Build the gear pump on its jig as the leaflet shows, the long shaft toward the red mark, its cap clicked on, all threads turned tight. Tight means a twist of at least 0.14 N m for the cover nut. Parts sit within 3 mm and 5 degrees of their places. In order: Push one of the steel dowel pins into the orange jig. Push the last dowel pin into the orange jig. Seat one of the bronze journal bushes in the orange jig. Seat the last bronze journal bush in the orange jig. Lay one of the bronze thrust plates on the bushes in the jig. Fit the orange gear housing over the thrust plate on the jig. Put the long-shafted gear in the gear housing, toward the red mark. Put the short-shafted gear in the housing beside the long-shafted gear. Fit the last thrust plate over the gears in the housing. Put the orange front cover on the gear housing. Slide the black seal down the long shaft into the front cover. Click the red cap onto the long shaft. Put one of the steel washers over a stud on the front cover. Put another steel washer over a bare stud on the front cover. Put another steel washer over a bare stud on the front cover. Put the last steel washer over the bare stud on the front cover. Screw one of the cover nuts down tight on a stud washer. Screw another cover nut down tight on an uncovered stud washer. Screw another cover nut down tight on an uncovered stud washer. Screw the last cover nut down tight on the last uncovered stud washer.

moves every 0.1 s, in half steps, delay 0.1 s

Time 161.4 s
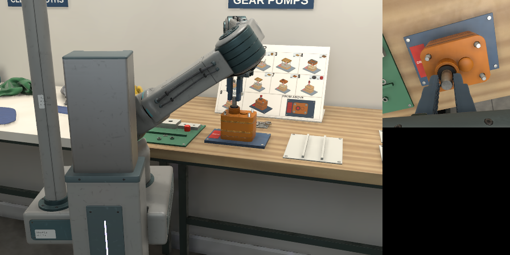C518 R534590602500600500588500452019e529537514

R500484500e496494503
Re499498502
hold
R500500500
hold
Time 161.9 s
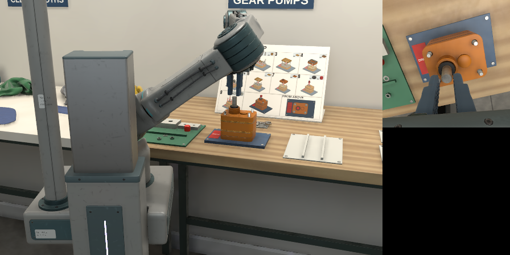C518 R534587602500600500588500452019e528536514

R500492500500500500513
R500478500
R491474505
R477484511500498500500
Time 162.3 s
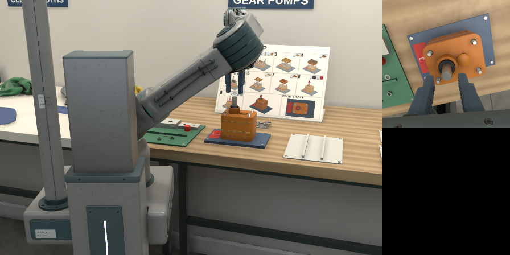C518 R534584602500600500588500452032e528535514

R457500522500496500500e498492519
R440514529500494500500e502494525
R424528535500494500500e503494532
R412542541500492500500e503494541
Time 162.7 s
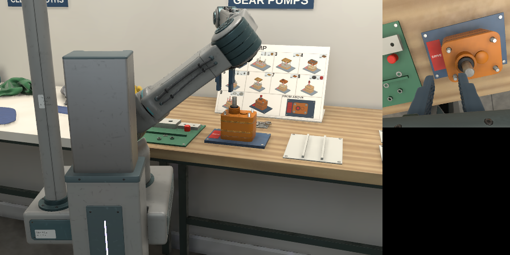C518 R525584607500600500589500455032e527533518

R407554543500490500500e505496551
R409564543500490500500e506500558
R418570539500492500500e509504562
R427576534500494500500e509508562
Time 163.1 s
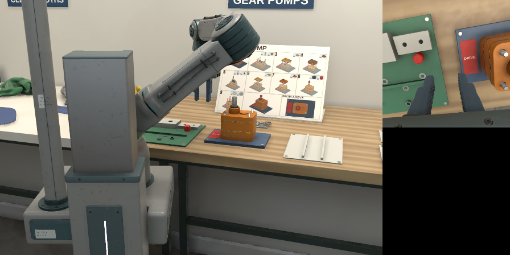C518 R506596615500600500592500461032e528532528

R443574527500496500500e510512553
R461568517502496501500
R478554510
R489540504
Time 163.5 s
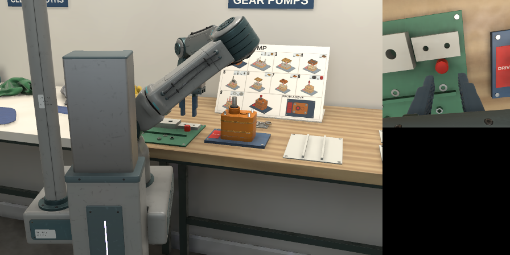C518 R496610619500600500593500464032e529534539

R496526503
hold
hold
hold
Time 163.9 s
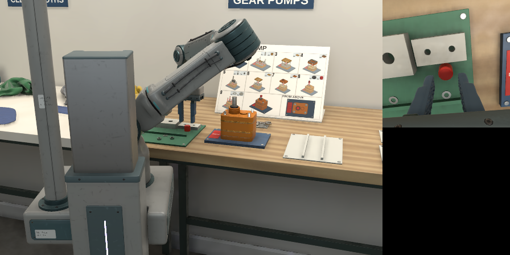C518 R495615620500600500593500464032e530535541

R500514500
R499530502
R499536502
R500530500e510516511
R500518500
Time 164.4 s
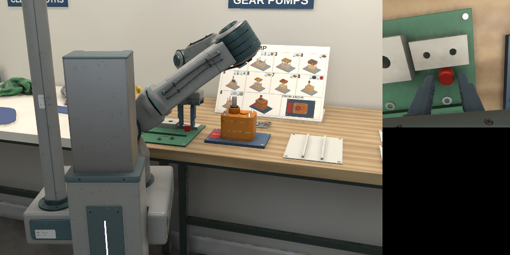C518 R495619620500600500593500464032e531536543

hold
hold
hold
hold
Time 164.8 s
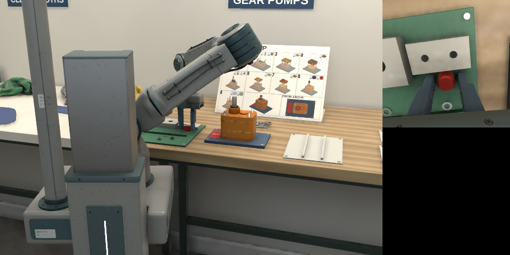C518 R495622620500600500593500464032e532538543

R500500500500500500468
hold
hold
hold
R500490500
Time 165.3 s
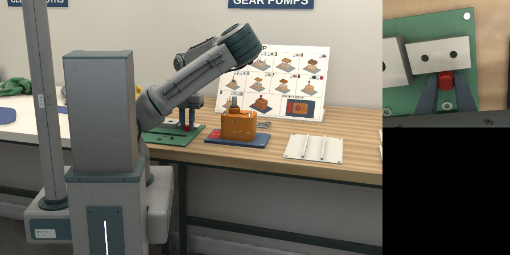C518 R495622620500600500593500464021e532538543

R503474499
R511456494
R523440489
R540426481498498499500e492486452
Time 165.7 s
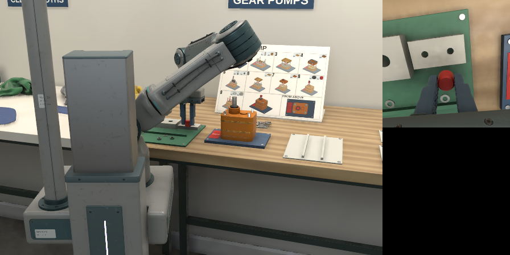C518 R496616619500600500593500464021e531536541

R556418471e493492439
R570416464499498502500
R579416460499498502500
R584420458500496500500
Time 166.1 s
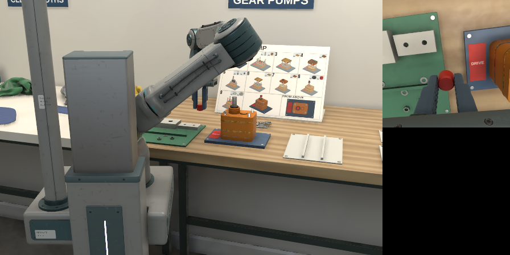C518 R508599614499600500594501465021e529534530

R587426457e494502446
R584436458e498506457
R577448463498498499500e499506469
R561466469e498506477
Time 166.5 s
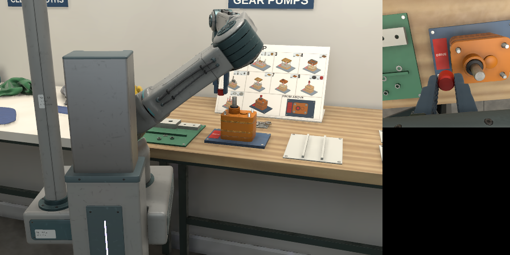C518 R526585605499600500594501467021e528534518

R546486477
R529506485500498500500
R513518495
R503520499
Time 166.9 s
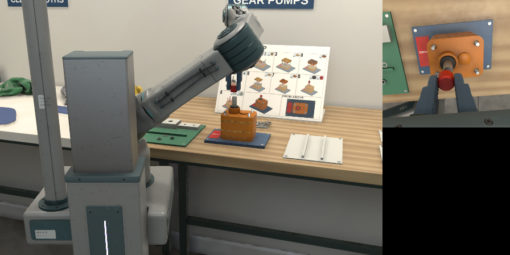C518 R534583601499600500595501468021e528536514

R499512502
hold
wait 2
R500502500
R502506501
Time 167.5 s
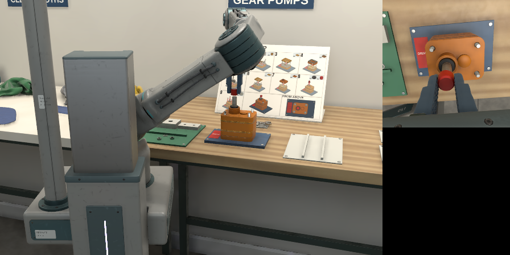C518 R534585602500600500595500468021e529537514

R502510501
R500512500
R500512500
R500510500
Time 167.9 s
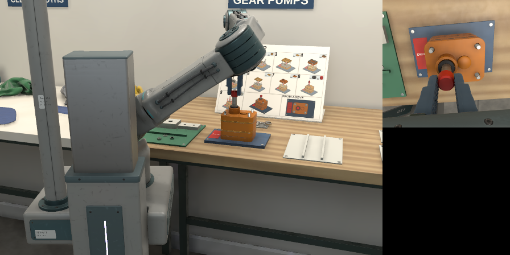C518 R534586602500600500595500468021e529537514

R500512500
R500512500
R500512500
R500510500
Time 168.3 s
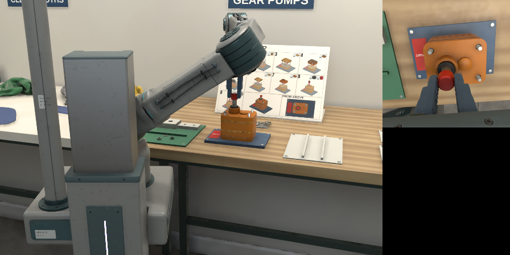C518 R534589602500600500595500468021e530538514

R500510500
R500510500
R500516500
R500520500e507512499
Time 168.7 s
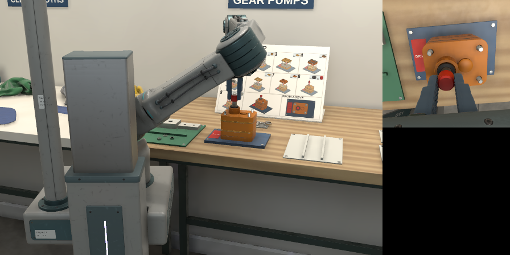C518 R534590602500600500595500468021e530538514

R500522500e509512500
R500500500e497496501
Re496494500
hold
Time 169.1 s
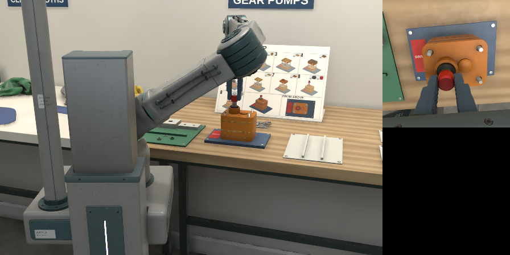C518 R534590602500600500595500468021e530538514

hold
R500500500500500500500
hold
R498498499
hold
R500494500
R500500500
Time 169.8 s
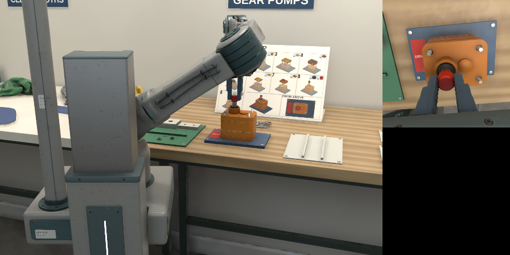C518 R534590602500600500595500468021e530538513

hold
hold
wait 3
R500500500500500500510
R500500500500500500508
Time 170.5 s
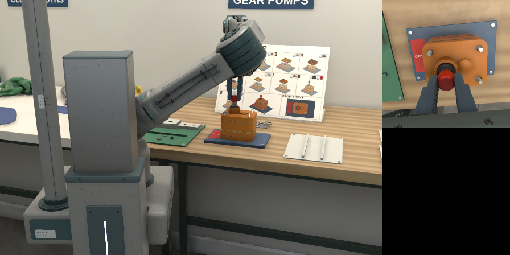C518 R534590602500600500595500468026e530538513

hold
hold
R498492499
R498476499
R497462501
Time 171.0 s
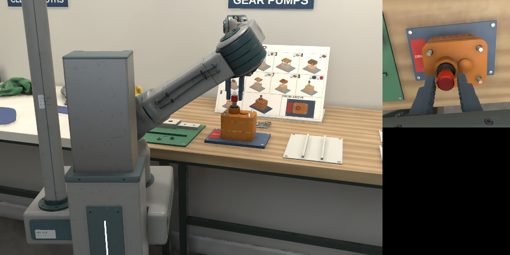C518 R534590602500600500595500468029e529538513

R493458501
R480468504
R463484509e493488510
R440504516e496490514
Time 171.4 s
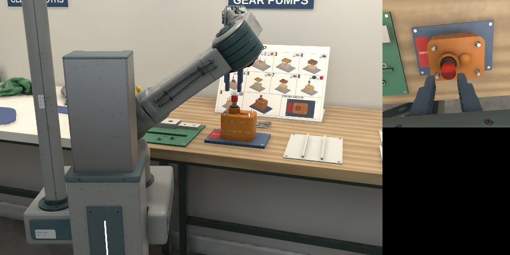C518 R533582602500600500595500468029e527534514

R420520520e494486517
R406532522e493484523
R399546523e495486531
R398560525e497488540
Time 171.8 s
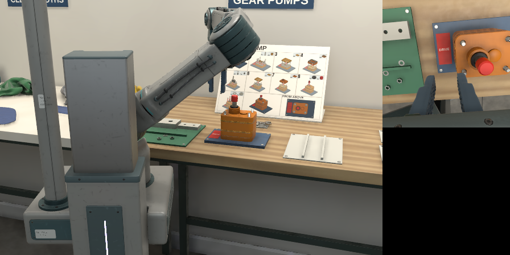C518 R518585605500600500595500468029e526531517

R403572523e498490546
R416582520e503496550
R432590517e509504553
R450588512e512510550
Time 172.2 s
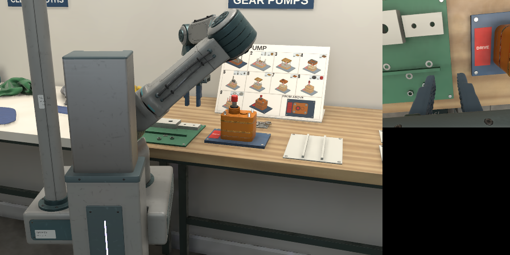C518 R498600609500600500595500468029e525529526

R468578507e512514541
R483564503e511514529
R493546501500500500500e509512519
R497528501
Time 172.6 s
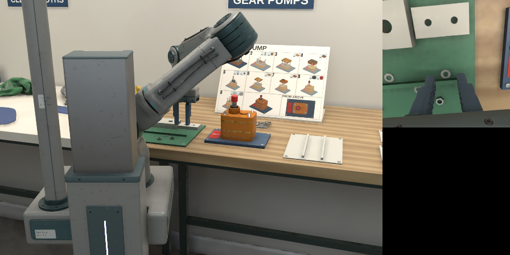C518 R491616611500600500595500468029e527531535

R500512500
hold
hold
hold
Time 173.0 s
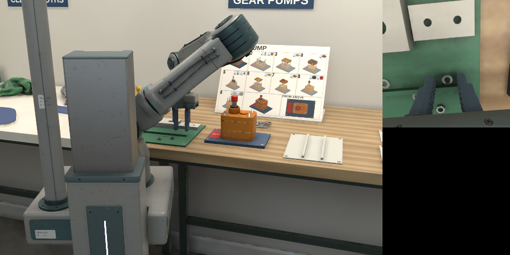C518 R490619611500600500595500468029e528532536

R500500500500500500496
R500504500
R500508500
R500512500
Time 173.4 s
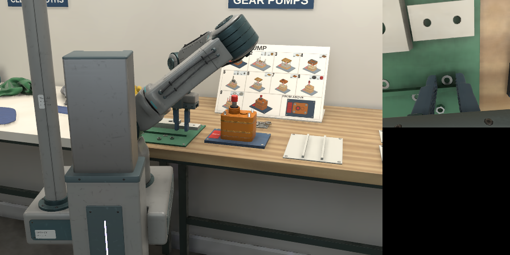C518 R490620611500600500595500468025e528532536

R500512500
R502512501
R502510501
R500510500
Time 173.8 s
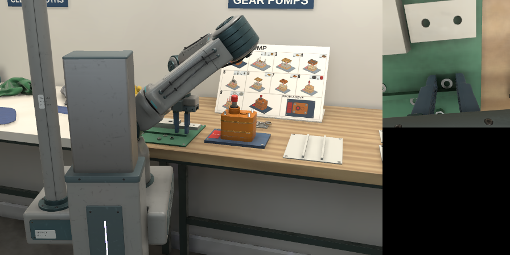C518 R491622611500600500595500468025e529533537

R500508500
R500508500
R500500500
hold
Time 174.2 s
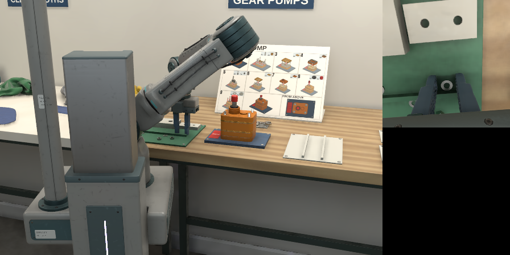C518 R491623611500600500595500468025e529533538

hold
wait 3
R500500500500500500475
hold
hold
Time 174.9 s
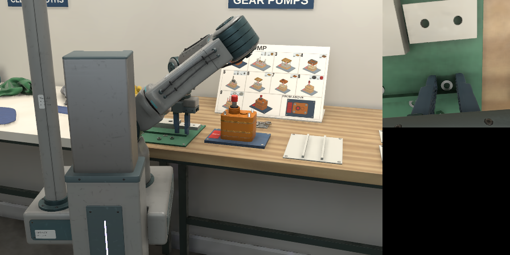C518 R491623611500600500595500468016e529533538

hold
R501496498
R501480498
R504462497500502500500
R511444496500506500500
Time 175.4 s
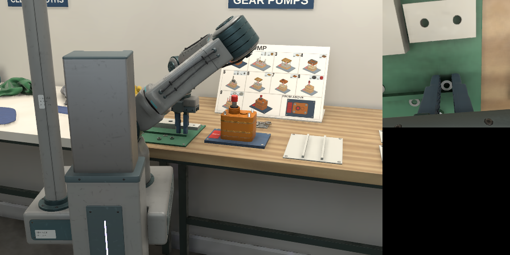C518 R491622611500600500595500468015e528533537

R523432493500512500500e485482462
R542422486500522500500e483482448
R561422478500534500500e479482437
R581430469500544500500e474482433
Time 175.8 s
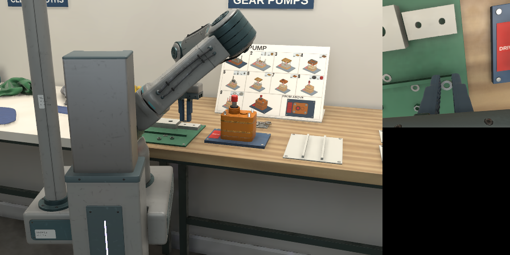C518 R495609609500600500592500460015e525529529

R594444464500550500500e474486437
R598460464498552499500e478488448
R593478466498550499500e481492460
R579492473500544500500e487496472
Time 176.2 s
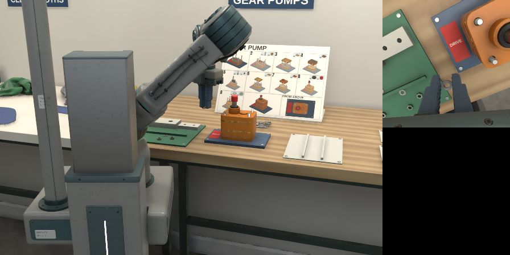C518 R513597603500600500574500432015e521526516

R561500478500534500500e491498481
R543508485500524500500e496500489
R527512490499514497500e500500496
hold
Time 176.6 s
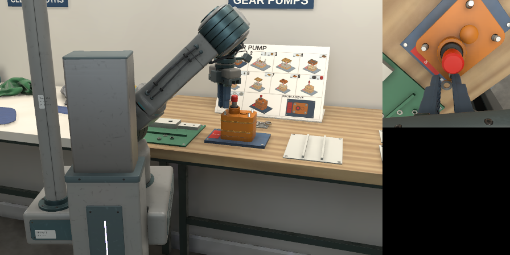C518 R526596599499600500554500416015e519525512

hold
hold
hold
hold
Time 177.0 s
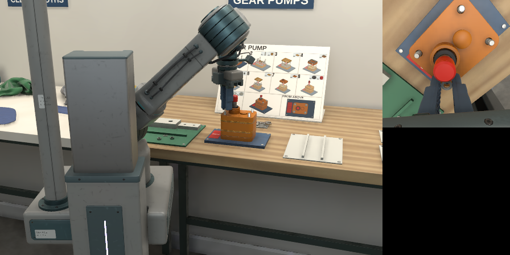C518 R528597598500600500552500415015e519525511

R500502500
R500508500
R500512500
R498512499
R498510499
